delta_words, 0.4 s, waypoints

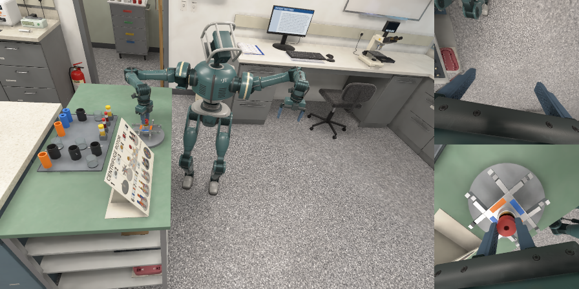R -319 901 1194, 0 100 0, 37 0 93, 32. L 521 750 1166, 0 100 0, 100 0 -9, 110. Base. Camera 1034, 9 65 75, 99 -13 0

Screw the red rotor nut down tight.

R left 2 away 1 tipaway 1 cw 22 close 12 L right 0 B500500500
